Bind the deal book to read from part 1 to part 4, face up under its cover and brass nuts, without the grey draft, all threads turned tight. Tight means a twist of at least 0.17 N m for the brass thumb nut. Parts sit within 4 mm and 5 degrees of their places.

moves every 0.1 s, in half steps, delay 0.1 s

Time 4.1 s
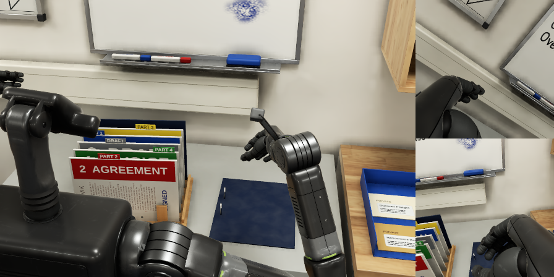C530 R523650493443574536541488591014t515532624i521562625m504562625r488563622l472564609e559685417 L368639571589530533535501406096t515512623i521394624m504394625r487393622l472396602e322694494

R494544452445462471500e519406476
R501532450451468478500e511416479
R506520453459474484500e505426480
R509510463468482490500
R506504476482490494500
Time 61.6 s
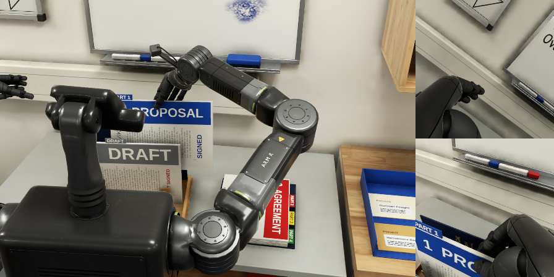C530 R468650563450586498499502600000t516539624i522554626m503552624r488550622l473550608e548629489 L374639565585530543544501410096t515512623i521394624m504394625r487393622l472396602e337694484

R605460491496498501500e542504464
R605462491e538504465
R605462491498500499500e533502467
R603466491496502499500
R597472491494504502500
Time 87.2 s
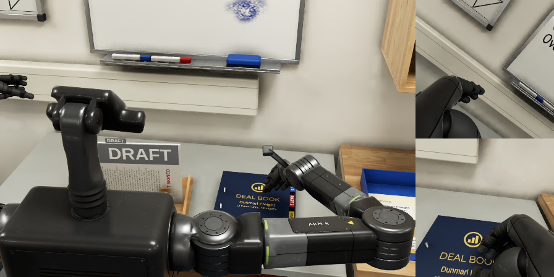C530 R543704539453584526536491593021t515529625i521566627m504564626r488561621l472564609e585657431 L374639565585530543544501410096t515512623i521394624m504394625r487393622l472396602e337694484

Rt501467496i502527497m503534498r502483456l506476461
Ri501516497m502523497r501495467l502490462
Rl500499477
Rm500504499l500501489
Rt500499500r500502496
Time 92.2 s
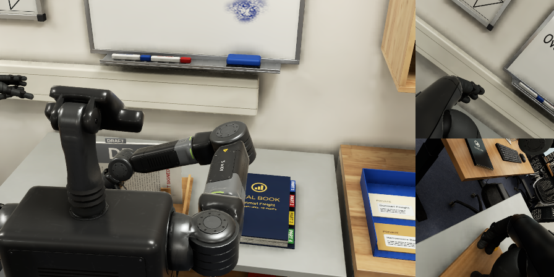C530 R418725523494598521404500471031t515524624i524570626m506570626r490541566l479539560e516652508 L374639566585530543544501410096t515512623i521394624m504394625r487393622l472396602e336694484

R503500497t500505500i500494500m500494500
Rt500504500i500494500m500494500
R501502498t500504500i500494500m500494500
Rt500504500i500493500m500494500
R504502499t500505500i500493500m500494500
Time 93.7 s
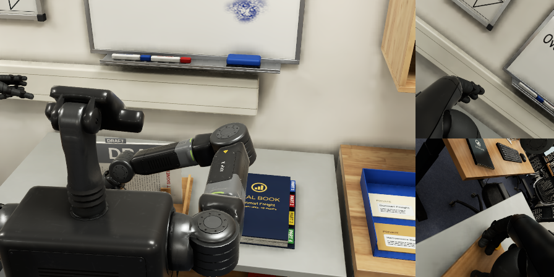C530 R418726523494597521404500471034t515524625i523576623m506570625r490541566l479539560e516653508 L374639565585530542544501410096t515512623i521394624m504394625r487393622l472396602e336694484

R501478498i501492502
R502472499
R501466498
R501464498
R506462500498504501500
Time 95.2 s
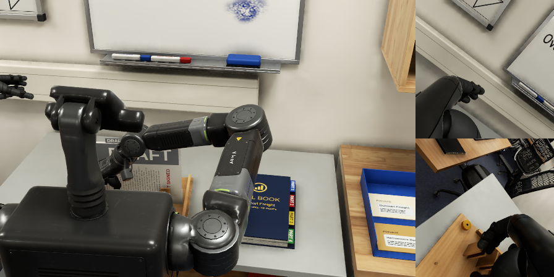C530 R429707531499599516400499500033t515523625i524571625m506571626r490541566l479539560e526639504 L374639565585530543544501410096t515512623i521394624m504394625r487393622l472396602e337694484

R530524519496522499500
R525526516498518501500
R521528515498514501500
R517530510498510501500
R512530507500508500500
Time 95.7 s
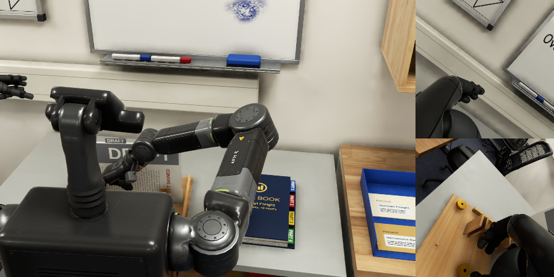C530 R436714536502599512402500519033t515523625i524571625m506571626r490541566l479539560e528638503 L374639565585530542544501410096t515512623i521394624m504394625r487393622l472396602e337694484

R507518504500504500500
R504506499
hold
hold
R501514498502502499500
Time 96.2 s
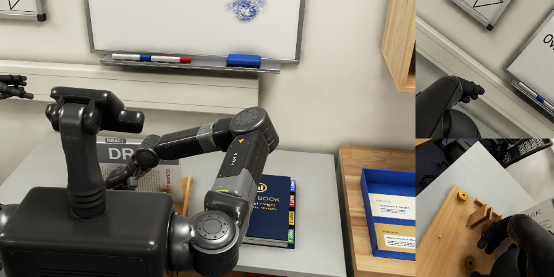C530 R438718537503599511403500522033t515523625i524571625m506571626r490541566l479539560e528640503 L374639565585530543544501410096t515512623i521394624m504394625r487393622l472396602e337694484

R501530498
R501534498e489508507
R502528499t500503500i500498500m500497500e491510504
R501516498t500505500i500496500m500495500
R503508495t500505500i500496500m500494500
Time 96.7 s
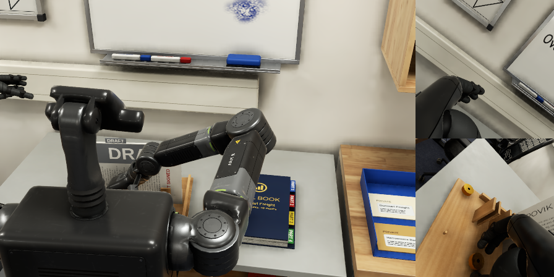C530 R438724538503599512403500523032t515523625i524571625m506570626r490541566l479539560e526642504 L374639565585530543544501410096t515512623i521394624m504394625r487393622l472396602e337694484

R501500498t500505500i500496500m500494500
Rt500505500i500496500m500494500
Rt500505500i500496500m500494500
Rt500500499i500495500m500500499
Ri500495500m500500499
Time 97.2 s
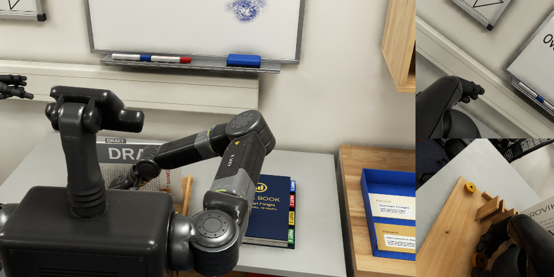C530 R438726538503599512403500523019t515529625i524564625m506563626r490541566l479539560e526643504 L374639565585530543544501410096t515512623i521394624m504394625r487393622l472396602e337694484

Rt500506499i499500500m500496499
Rt501512498i499498499m500493499r500500498l500500498
Rt501512498r500500497l501500497
R503494497t501513496i499496498m500493497
R505472497t501512497r500500497l501501497
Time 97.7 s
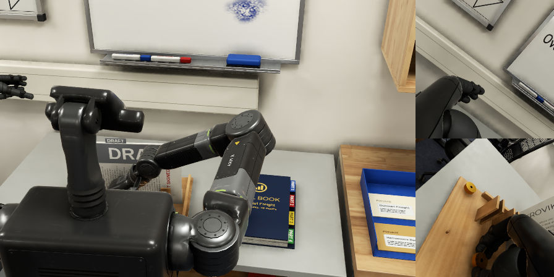C530 R438726537503599512403500523017t515530625i524563625m506562626r490540564l479539558e526643504 L374639565585530543544501410096t515512623i521394624m504394625r487393622l472396602e337694484

R509448494500498500500r500500497
R523434486500494500500t500511497l500500498
R540432479500492500500r500500497l500500498e549472475
R561434474500488500500e566480466
R576440468500482500500t500514496i500495499m499492497r500501497l500501498e583488455
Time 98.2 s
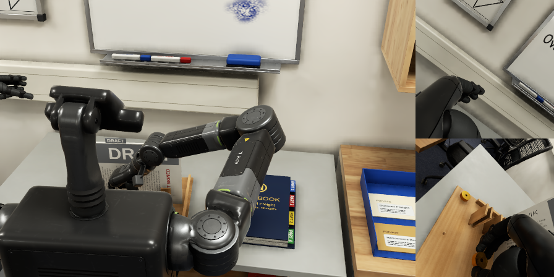C530 R442714535503599512402500520017t516530625i523563625m507562626r491540560l479540554e533638501 L373639565585530542544501410096t515512623i521394624m504394625r487393622l472396602e337694484

R586448465500480500500t500515496i499494499l500501498
R593452467500480500500t500516495m499491496r499501498
R596466479498480501500l500501499
R597482493498478501500i499493498r499501499l500501499
R601502508498478499500e553532457
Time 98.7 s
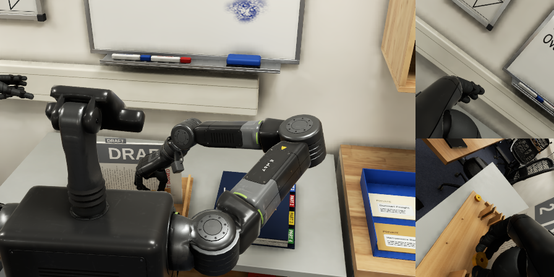C530 R464701528500599513400500503016t515531624i523563625m506562626r490541557l478541552e556639487 L374639565585530542544501410096t515512623i521394624m504394625r487393622l472396602e337694484

R605516520498480499500
R605522528499480498500
R603526529500480500500
R601528529500480500500e515528486
R594530527499482498500e508518492
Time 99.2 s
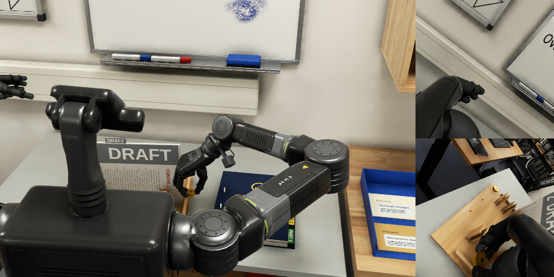C530 R491704534498599513401500484016t515531624i524563625m506562626r490542556l478542551e567649478 L374639565585530543544501410096t515512623i521394624m504394625r487393622l472396602e337694484

R578532523499484498500t500513496i499494498r500501499
R562534517500488500500t500512497m500492497
R536520509500492500500t500510497i499496499m500493497
R513506503t500511497
hold
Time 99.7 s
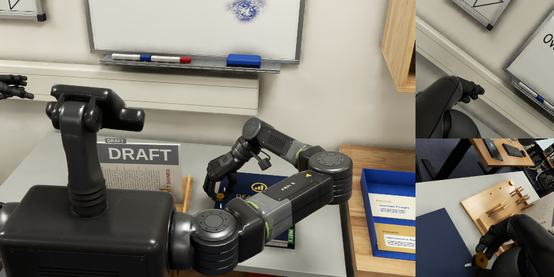C530 R510713539496599512404499472016t515530625i524562625m506561626r490543556l478542551e568654477 L374639566585530543544501410096t515512623i521394624m504394625r487393622l472396602e337694484

hold
hold
hold
hold
Re502522499
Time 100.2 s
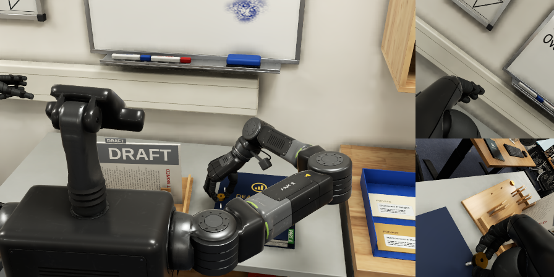C530 R510713539496599512404500471016t515530625i523563625m506561626r490543556l478542551e568654477 L374639565585530543544501410096t515512623i521394624m504394625r487393622l472396602e337694484

Re503540497
Re501544498
R501496498e499542496
Re497542497
Re495546497
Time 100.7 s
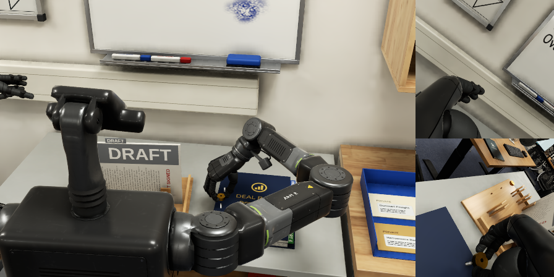C530 R510713539496599512404500471016t515530625i523563625m506561626r490543556l478542551e568663476 L374639565585530543544501410096t515512623i521394624m504394625r487393622l472396602e337694484

Re494544500
Re492542500
Re488542501
Re488536501
hold
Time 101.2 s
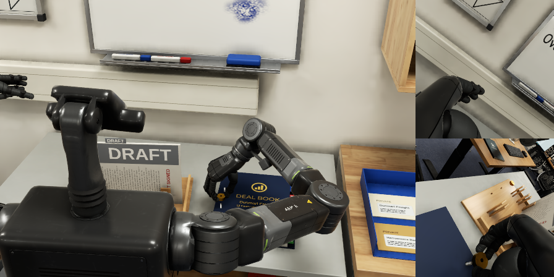C530 R510713539496599512404500471016t515530625i523563625m506561626r490543556l478542551e566674476 L374639565585530543544501410096t515512623i521394624m504394625r487393622l472396602e337694484

hold
hold
R502500499t499511498
R502504499498500499500
R502506499
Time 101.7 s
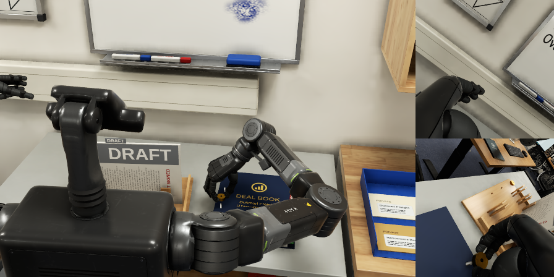C530 R510713539497599512404500471017t515530625i523563625m506561626r490543556l478542551e566676476 L374639565585530543544501410096t515512623i521394624m504394625r487393622l472396602e337694484

R502506499498500501500
R501508498498500501500
R501510498
R499510498
R499510498
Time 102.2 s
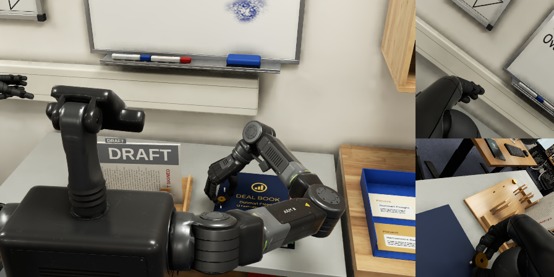C530 R510716540497599510404500471017t514530625i523563625m506561626r490543556l478542551e565677477 L374639565585530543544501410096t515512623i521394624m504394625r487393622l472396602e337694484

R499510498
R501510498
R501508498
R501508498
R501508498
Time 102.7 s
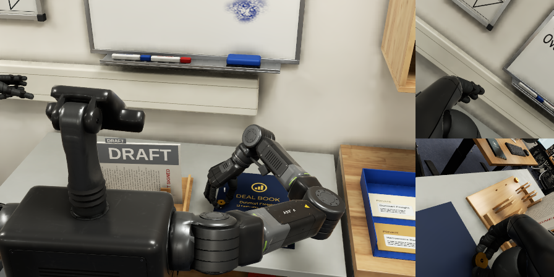C530 R510719540497599510404500471017t514530625i523563625m506562626r490543556l478542551e565679476 L374639565585530543544501410096t515512623i521394624m504394625r487393622l472396602e337694484

Rt501511496m500492496
R501498498t501513496i500495498m500491496
hold
hold
hold
hold
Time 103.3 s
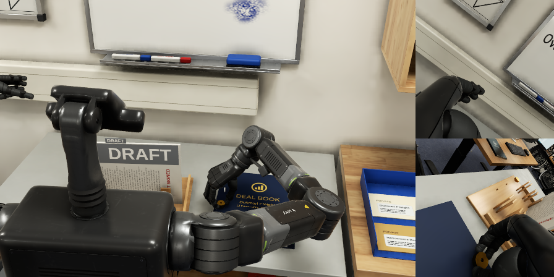C530 R510719540497599510404500471016t514531625i524562625m506562625r490543556l478542551e564679476 L374639565585530543544501410096t515512623i521394624m504394625r487393622l472396602e337694484

hold
Rt501510497i499496499m500493497
Rt500503499i500499500m500498499
R504498499t500499500i500501500m500501500
Rt500499500i500501500m500501500
Rt500498500i500502500m500501500
R501498498t500497500i500502500m500501500
Rt500494500i500506500m500505500r500499501l500499501
Ri500506500m500507499r500499502l500500503
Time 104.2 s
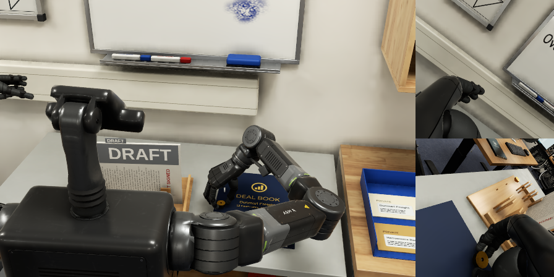C530 R510719540497599509404500471022t514528625i524565625m506565626r490543556l478542551e564679476 L374639565585530543544501410096t515512623i521394624m504394625r487393622l472396602e337694484

Ri499504500r500498506l500499504
Rt501499500i499500500m501502500r500499504l501498506
R499498498498500501500t501502500i499497500m501497500r500499507l501498506
R498498501489500497500t501506499i500499500m500499500
R496500501482500494500t501510498i500498500m500497499r500500501l501500500
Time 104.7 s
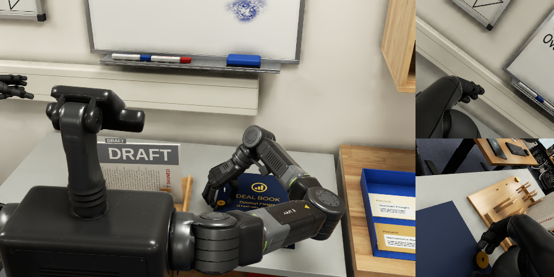C530 R510719539497600509404500471031t515524625i523570625m506570625r490540562l478539558e564679476 L374639565585530543544501410096t515512623i521394624m504394625r487393622l472396602e337694484

R498498501486504495500t500505500i500496500m500496500r500500502l500500501
R500498500493514498500t500499500
R501498498499550498500t499497500i500496500m500496500l500500501
R501500496500588500500t499500500i500501500m499500500
R503498495500606500500t500506499i500499499m500499499r500500499l501500499
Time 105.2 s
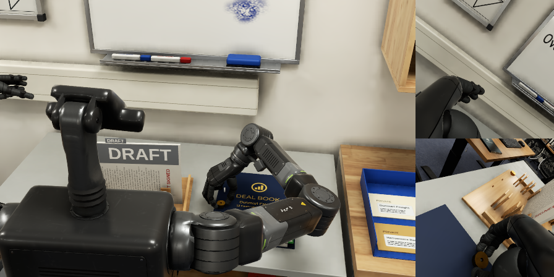C530 R510719540501600499401500487022t515528624i523565625m506565625r490540566l478539560e564679477 L374639566585530542544501410096t515512623i521394624m504394625r487393622l472396602e337694484

R501498498502606499500t501510498i500497499m500498499r500500497l501500497e547484434
R500496500502600499500t501511497i500495499m500496498
R500496500502594501500t501508498m500495498r500500497l501500497
R498498499502594501500t501508498i499496499r500500497l501500497e502528477
R500498500502598499500m500495499r500500497e483560492
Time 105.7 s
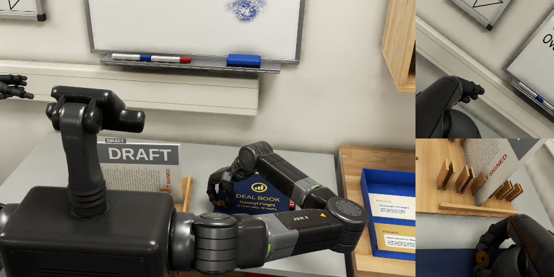C530 R510720539501600499430501571017t515532624i524564625m506565624r490540563l479539557e574676462 L374639565585530543544501410096t515512623i521394624m504394625r487393622l472396602e337694484

R500498500500602500500t501509498r500500497l500500498
R500498500500606500500t502509498r500501497l500500498
R502498501502596499500t501506498i499498499m500497499r500500499l500500499
R502496501501560498500t500501500i500499500m500500499r500500501l500500501
R502498499499506498500t500499500i500501500m500501500
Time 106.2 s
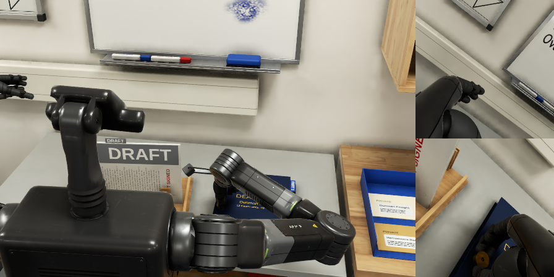C530 R509719539499600500512500599017t515531624i524563625m506564625r490540559l479539553e568688466 L374639565585530543544501410096t515512623i521394624m504394625r487393622l472396602e337694484

R502498499498446499500t500499500i500502500m500502500
R503500497498408501500t500499499i500503500m500503500r500500501
R503498497500398500500t500498499i500503500m500503500
R502498499501402502500e522468482
R500498500501404502500t500497500i500502500r500500502l501500501
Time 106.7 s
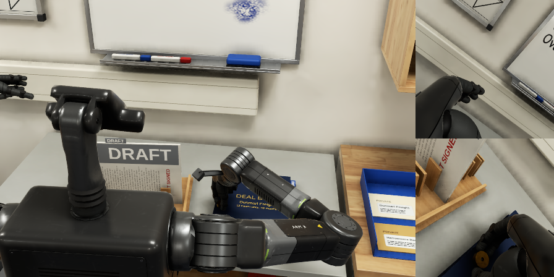C530 R510719539501600499467501594023t515528624i524566625m506567624r490540561l479539555e572684461 L374639565585530543544501410096t515512623i521394624m504394625r487393622l472396602e337694484

R502498499501404502500t500497501i500502501m500501501l500500502
R500498500501400502500i500502501m500502501r500501503l500499502
R500496500499396502500r500500502l500500502
R499498498499392502500t501504500i500495500m500495500r500500503l500500503
R499498498501388502500t501505500i500494500
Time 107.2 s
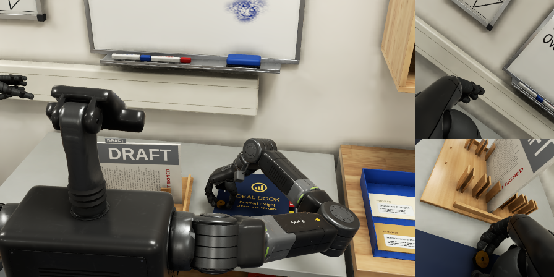C530 R510719540500600499406501533030t514524624i524569626m506570625r491540564l479539557e569682468 L374639565585530543544501410096t515512623i521394624m504394625r487393622l472396602e337694484

R499498498500408500500t500505500i500494500m500495500
Rt500504500m500496500
R501498496499512498500t500502499i500498499m500499499
R503498495499566498500t501506498i499496498m500498498r500501498l501500498
R503498497500598500500t502511497i499495498m500496498r500500497
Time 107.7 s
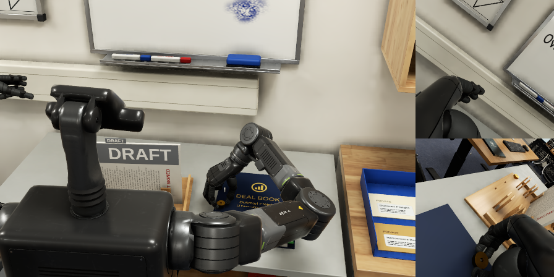C530 R510719540500600499402500479019t515529624i524563626m506563625r491540566l478539559e561682479 L374639566585530543544501410096t515512623i521394624m504394625r487393622l472396602e337694484

R501498498502610499500l501500497e555492426
R502498499502608499500m499494498r499500497
R500498500502604499500t501508498i499495499r499500497l501500497
R500498500502600499500r500500497e510518466
R500498500502600499500m500494498r500500497l500500498e488550485
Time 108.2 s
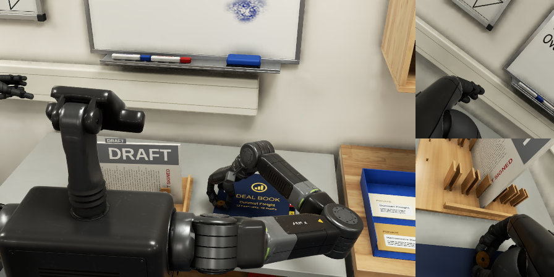C530 R510720539501600499425501566017t516531624i524562625m506564625r490540562l479539556e573681463 L374639565585530543544501410096t515512623i521394624m504394625r487393622l472396602e337694484

R502498499501604502500r500501497l500500498
R502498499500608500500e465544526
R502498499501602498500t500506498i499497499m500496498
R502496499502570499500t500502500i500499500m500498500r500500501
R502496499502524499500t500499500i500501500m500501500r500499501l500500501
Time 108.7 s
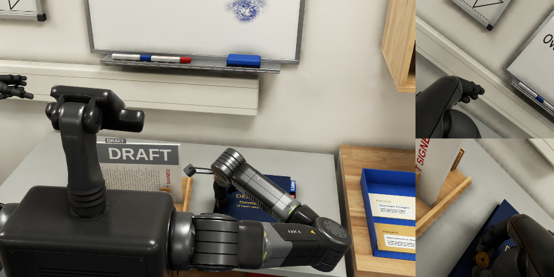C530 R509720539500600499508501600017t516531624i524562625m506563625r490541558l479539553e566693465 L374639565585530543544501410096t515512623i521394624m504394625r487393622l472396602e337694484

R504498499500464500500t500499500m500501500
R503500497498414501500t500499500i500502500m500502500
R503498497500396500500t500498500i500503500m500503500
R502498499501398502500t500497500i500504500m500504500e530460480
R500498500501400502500
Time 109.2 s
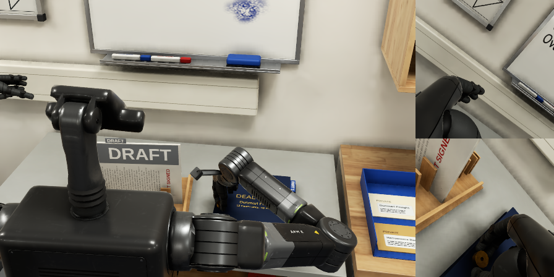C530 R510720539501600499472501596023t515528624i524566626m506566625r490540559l479539554e570689461 L374639565585530542544501410096t515512623i521394624m504394625r487393622l472396602e337694484

R500496500501398504500i500503500r500500501
R500496500501396504500t500499500m500501500r500500502l500500502
R500496500501396504500t500499500
R498496499501392502500t499500500i500499500m500499500r500501505l500500505
R498498499501388502500t500501500i500498500
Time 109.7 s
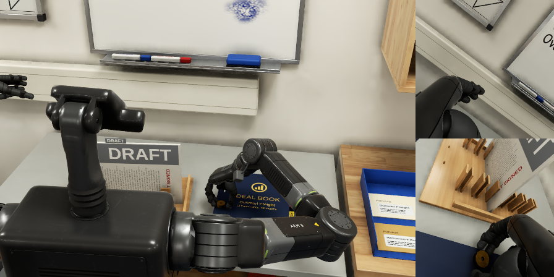C530 R510720540501600499406501535029t515525624i524570625m506569625r490540561l478539555e568685467 L374639565585530543544501410096t515512623i521394624m504394625r487393622l472396602e337694484

R500496500501402502500
R499496498500444500500r500500502
hold
hold
hold
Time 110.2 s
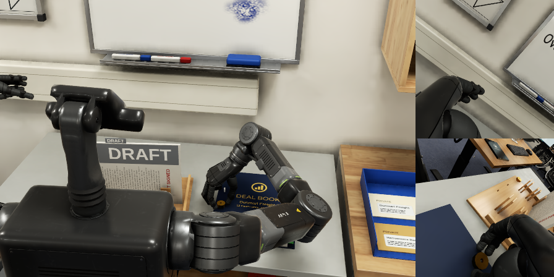C530 R509719540500600500404500471027t515526624i524568625m506568625r490540566l478539559e558685480 L374639566585530543544501410096t515512623i521394624m504394625r487393622l472396602e337694484

R502500499500504500500t500503500i500495500m500496500
R500500500500514500500t500504500
R500500500500552500500t500504500i500495500m500495500
R501498498500588500500t500501500i500499500m500499500
R503498495500606500500t500504499i499498499m500499499r500500499e557498425
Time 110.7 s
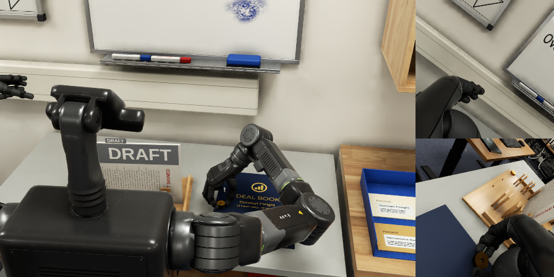C530 R509720540500600499401500488020t515528624i524563626m506564625r490540566l478539559e561686477 L374639566585530543544501410096t515512623i521394624m504394625r487393622l472396602e337694484

R501498498502610499500t501508498i499496499m500498499r500500497l501500498
R499498498502606499500t501510497i499494498m500495498
R500498500502602501500r500500497l501501497e512522460
R500498500502600499500t501509498i499494498m500493498r500500497e490546478
R502496499500604500500l501500498
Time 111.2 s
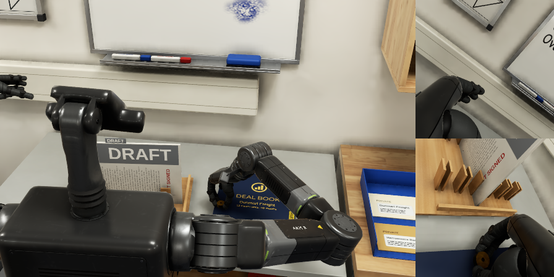C530 R509720539500600499433501574017t515531624i524562625m506564625r490540563l479539557e571687461 L374639565585530543544501410096t515512623i521394624m504394625r487393622l472396602e337694484

R502496499500608500500r500500497l500500498
R502498499502608499500t501508498i499495499m499495498
R502496499502580499500t500504499i500498499m500498499r500500499e465520538
R502496499502542499500t499500500i500500499m500501500r500500502l500500501
R502498499499482498500t500499500i500501500r500500502
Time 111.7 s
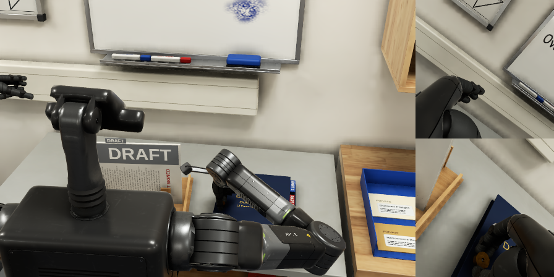C530 R509719540499600500516500599017t515531624i524562625m506564625r491540560l479540554e564696466 L374639565585530543544501410096t515512623i521394624m504394625r487393622l472396602e337694484

R504498499499426498500t500499500i500502500m500502500
R504498499500398500500t500498500i500503501m500503500
R501498498501396502500t500497500i500504500m500504500e538456473
R501498498501398504500t500497500i500503500m500503500
R502496499501398504500m500502500
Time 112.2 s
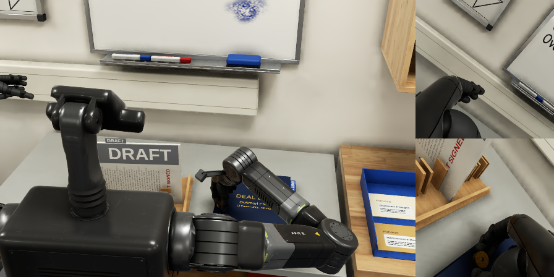C530 R510720539501600499460501592024t515527624i524566625m507568625r491540561l479540555e570689461 L374639565585530543544501410096t515512623i521394624m504394625r487393622l472396602e337694484

R500496500501398502500i500502500r500500501l500500501
R498496501501394502500t500499500r500500502l500500502
R498498501499388502500t500504500i499497500m500496500r499500505l500499504
R500498500499386502500t500505500i500496500m500495500
R499496498501398502500i500496500m500495500
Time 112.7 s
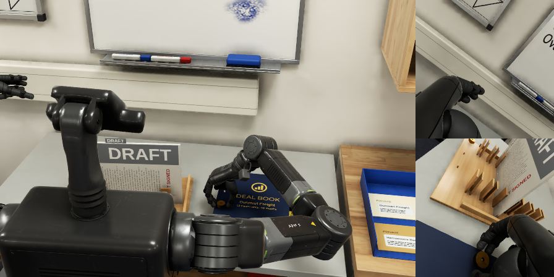C530 R510720540501600499402501520027t515526624i524568625m507569625r490540564l478539558e566687470 L374639565585530543544501410096t515512623i521394624m504394625r487393622l472396602e337694484

R499496498501440502500t501500500i500501500m500499500
R499496498500494500500t500504499i499499500m500498499r500500499l501500499
R501498498499550498500t501509497i499497499m500497498r500500497l501500497
R501500498499590498500t501512497i499495499m499496498
R501500496500608500500r500500497l501500497
